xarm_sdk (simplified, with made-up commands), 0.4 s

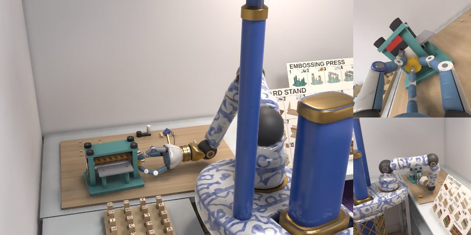R 473 200 73, 19 98 -1, 33 -7 -94, 30, tips 0 -21 146, 21 12 145, -20 12 146. Base. Camera -883 790 935, 80 -43 -43, -48 -88 -1
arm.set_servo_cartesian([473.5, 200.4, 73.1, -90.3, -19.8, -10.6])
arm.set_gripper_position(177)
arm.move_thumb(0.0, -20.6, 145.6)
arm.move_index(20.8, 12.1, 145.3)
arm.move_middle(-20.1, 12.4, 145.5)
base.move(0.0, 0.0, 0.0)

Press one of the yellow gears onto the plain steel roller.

arm.set_servo_cartesian([473.8, 201.5, 72.7, -90.4, -19.7, -10.6])
arm.set_gripper_position(335)
arm.move_thumb(0.0, -38.6, 143.4)
arm.move_index(31.0, 18.9, 144.0)
arm.move_middle(-29.9, 17.2, 143.4)
